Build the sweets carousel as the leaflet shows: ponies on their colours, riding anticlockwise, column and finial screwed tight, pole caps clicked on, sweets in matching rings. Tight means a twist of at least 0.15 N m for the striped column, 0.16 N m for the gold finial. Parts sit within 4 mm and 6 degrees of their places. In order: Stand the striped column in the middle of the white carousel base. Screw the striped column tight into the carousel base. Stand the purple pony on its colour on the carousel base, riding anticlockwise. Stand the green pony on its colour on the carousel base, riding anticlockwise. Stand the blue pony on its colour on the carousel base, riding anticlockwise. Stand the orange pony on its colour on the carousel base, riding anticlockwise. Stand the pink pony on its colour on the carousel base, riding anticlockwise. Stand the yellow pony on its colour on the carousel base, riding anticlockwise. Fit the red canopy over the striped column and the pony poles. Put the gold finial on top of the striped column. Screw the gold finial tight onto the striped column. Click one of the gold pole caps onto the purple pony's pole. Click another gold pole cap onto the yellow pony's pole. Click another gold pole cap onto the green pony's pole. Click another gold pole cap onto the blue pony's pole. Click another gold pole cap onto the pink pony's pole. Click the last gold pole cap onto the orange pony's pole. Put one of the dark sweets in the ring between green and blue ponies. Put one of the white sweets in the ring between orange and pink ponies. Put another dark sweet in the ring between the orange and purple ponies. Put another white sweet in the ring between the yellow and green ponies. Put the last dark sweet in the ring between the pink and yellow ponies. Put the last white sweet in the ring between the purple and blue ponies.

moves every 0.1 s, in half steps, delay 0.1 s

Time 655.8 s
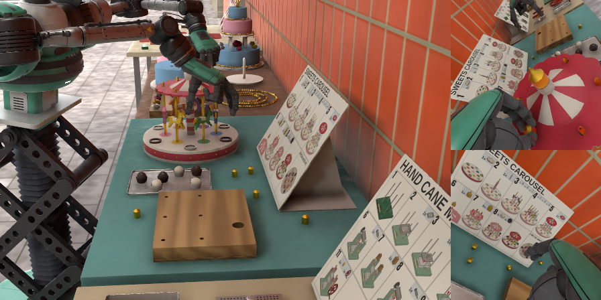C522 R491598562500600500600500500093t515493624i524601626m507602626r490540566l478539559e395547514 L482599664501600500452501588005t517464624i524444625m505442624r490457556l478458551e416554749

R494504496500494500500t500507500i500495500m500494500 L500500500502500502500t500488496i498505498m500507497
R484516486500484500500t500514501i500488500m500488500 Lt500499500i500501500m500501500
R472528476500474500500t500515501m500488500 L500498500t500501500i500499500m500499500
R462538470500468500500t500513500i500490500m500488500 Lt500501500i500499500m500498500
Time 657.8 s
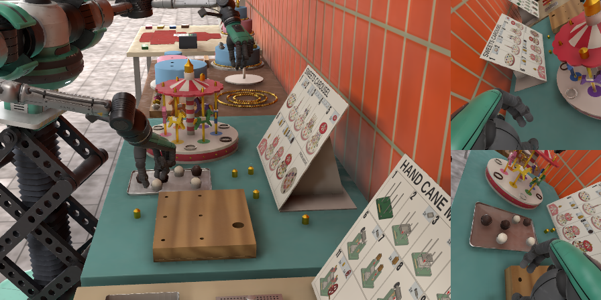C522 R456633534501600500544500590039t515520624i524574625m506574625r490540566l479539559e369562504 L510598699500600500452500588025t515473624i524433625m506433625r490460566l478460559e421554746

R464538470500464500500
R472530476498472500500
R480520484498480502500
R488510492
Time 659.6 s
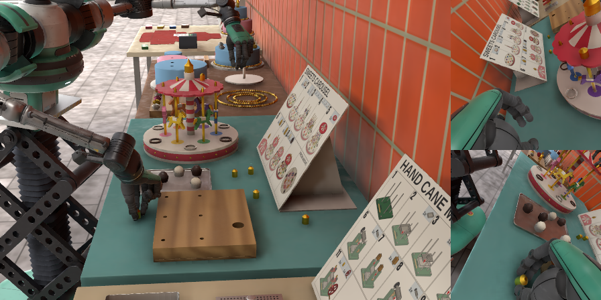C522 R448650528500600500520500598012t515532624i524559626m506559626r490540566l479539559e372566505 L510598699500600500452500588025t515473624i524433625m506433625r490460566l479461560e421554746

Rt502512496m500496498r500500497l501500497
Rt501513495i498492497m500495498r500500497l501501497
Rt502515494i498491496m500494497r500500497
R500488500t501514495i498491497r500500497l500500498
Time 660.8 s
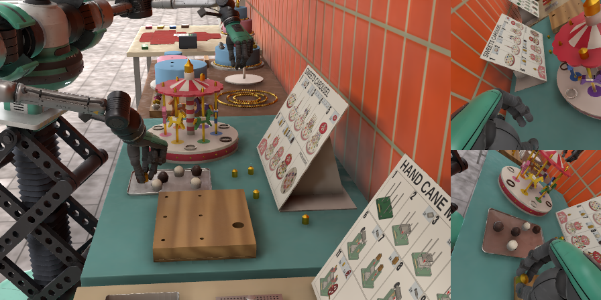C522 R453631541500600499542501591006t515536624i524558625m506557624r490541557l479541552e366562503 L509598699500600500452500588025t515473624i524433625m506433625r490460566l479461560e421554746

R534446596502536500500t501510497r500501499
R534450598500536500500t502513496i498492497m500496498r500502499
R536446598500538500500
R534446598502538500500t502512496
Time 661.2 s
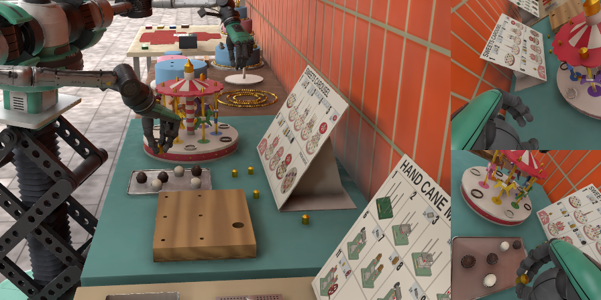C522 R459622558500600500561500580007t515535623i524558625m506557624r490542556l478541551e373559504 L510598699500600500452500588025t515473624i524433625m506433625r490460566l479461560e421554746

R534446598502538500500t502514495i498491497m499495498e570472522
R534448598500536500500t502516495i498490497m499494498e576464528
R534448598500536500500t502517494i498490496e584464538
R530444598502536498500i498489496m500493497e582460546
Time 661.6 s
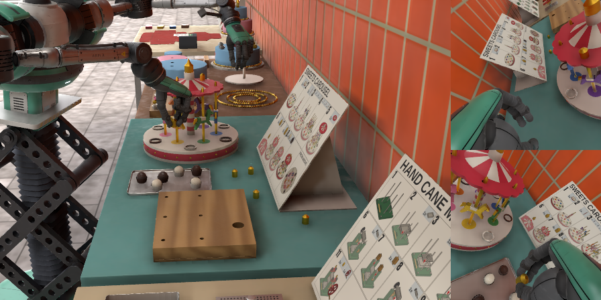C522 R467610580500600500580501559006t515536623i524558625m506556624r490543556l478541551e386553508 L510598699500600500452500588025t515473624i524433625m506433625r490460566l479461560e421554746

R524450600500538500500t501512496i498490497m500495498 L500502500
R516444602500538498500
R504448604500536500500
R488448602502536500500t501511496i499492496m500496498
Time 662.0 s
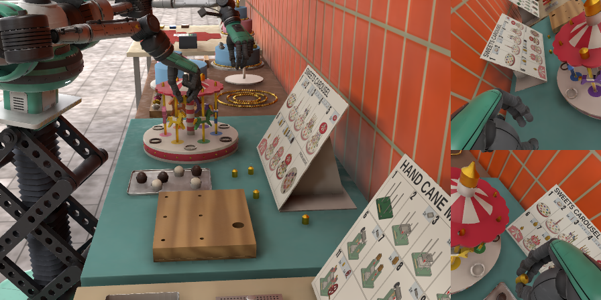C522 R472599600500600500593500537006t515536624i524558626m506556624r490543556l478541551e403545519 L510598699500600500452500588025t515473624i524433625m506433625r490460566l479461560e421554746

R470450598500536500500t500509497i499493497m500497498e558448582
R456462592500536498500t500508498i499494498m500498499e548448582
R448482586500536498500t500510497i498493498m500497499
R458506566500530500500t501512496i498492497m500496498
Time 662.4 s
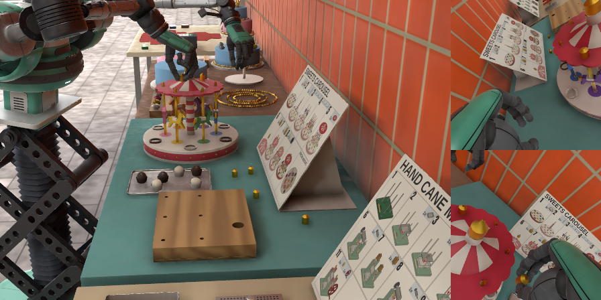C522 R468590620500600500599500514007t515535624i524558625m506557624r490543556l478541551e416536535 L510598699500600500452500588025t515473624i524433625m506433625r490460566l479461560e421554746

R476526536500520502500
R494528512500510502500t501510497m500496498
Rt501509497i499494498m500497499
R500504498t501506498m500498499
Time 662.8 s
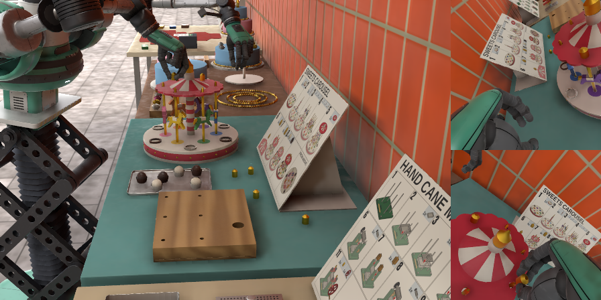C522 R462593629500600500600500498006t514535624i524557625m506556624r490543556l478541551e421534545 L510598699500600500452500588025t515473624i524433625m506433625r490460566l479461560e421553746

Rt501507498
Rm500498499
Rt501508498
hold
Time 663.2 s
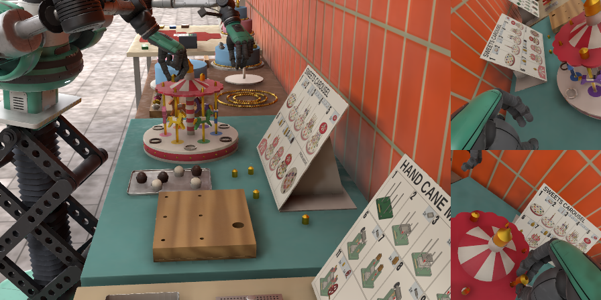C522 R462593629500600500600500498007t514535624i524557625m506557624r490543556l478541551e421534546 L510598699500600500452500588025t515473624i524433625m506433625r490460566l479461560e421553746

R500500498t502513496i498492497m500495498
R500504498t502516495i498491497m500494498
R500508498t502516494i498490496
R500510498
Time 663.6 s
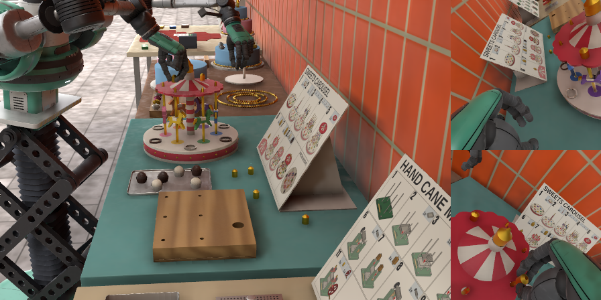C522 R462594629500600500600500498006t515536624i524557625m506556624r490543556l478541551e421535545 L510598699500600500452500588025t515473624i524433625m506433625r490460566l479461560e421553746

R500512498
R500512500t502515495m500493497
R498512500
R498512500
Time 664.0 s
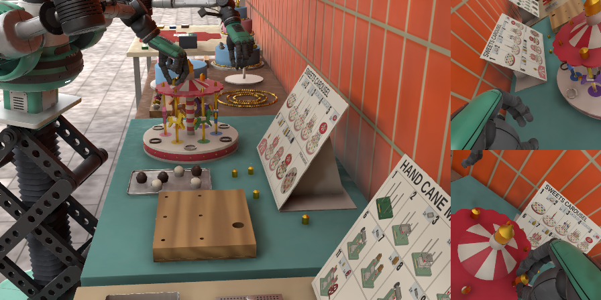C522 R462596629500600500600500498006t515536624i524557625m506556625r490543556l478541551e422536545 L510598699500600500452500588025t515473624i524433625m506433625r490460566l479461560e421553746

R500512500
R500512500
R500512500t502517494
R498516500t503520493i497489496m499493497
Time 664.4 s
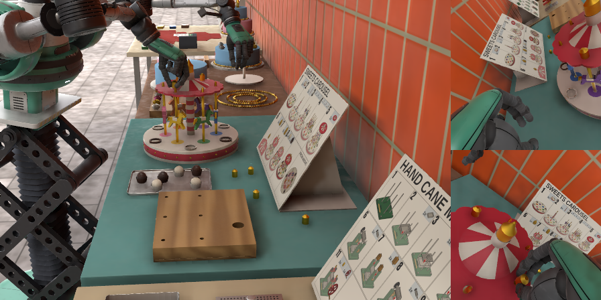C522 R462598629500600500600500498006t515535624i524556625m506556624r490543556l478541551e422537545 L510598699500600500452500588025t515473624i524433625m506433625r490460566l479461560e421553746

R500520498t503522491i497488495m499492496e502504502
R500524498t503524490i497487495m499491496e502504502
R502496498500500500500m500493497
Rm500492496
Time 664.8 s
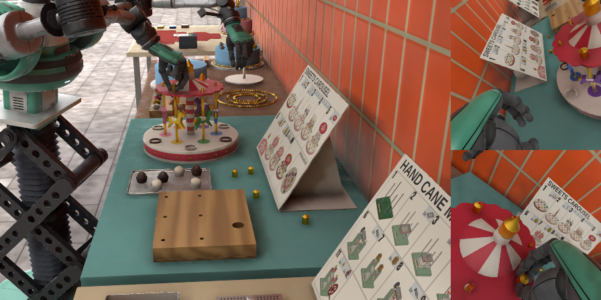C522 R462601629500600500600500498005t515536624i524557625m506556624r490543556l478541551e422537546 L510598699500600500452500588025t515473624i524433625m506433625r490460566l479461560e421554746

Rt503522491m500491495
R496500500
hold
hold
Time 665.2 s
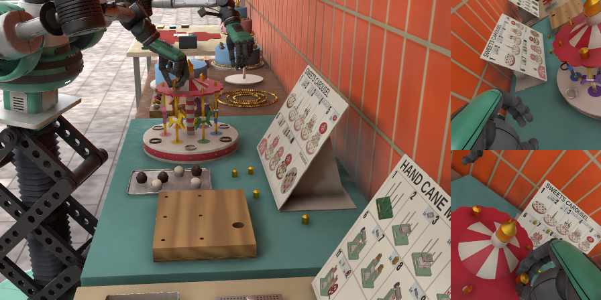C522 R462598629501600500600499498005t515536623i524557625m506556625r490543556l478541551e422536545 L510598699500600500452500588025t515473624i524433625m506433625r490460566l479461560e421554746

R498496500500500502500t502515495i497489496m500494497l500501499
R498492498
R498488498
R498490498500502500500
